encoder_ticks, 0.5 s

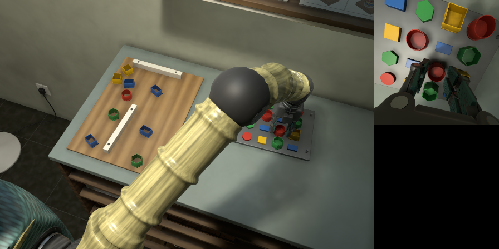R joints 135 26 -14 82 -9 -47 -24, 777 -604 44, 1 0 -100, 2 -100 0, 45. Torso joints 601. Base. Camera -14 -488 1091, 54 17 -82, 31 -95 1
3583,2341,1885,2985,1946,1510,1780,45,601,0,0,2048

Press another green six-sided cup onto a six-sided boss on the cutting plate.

3625,2325,1877,3017,1944,1499,1783,45,601,0,0,2048
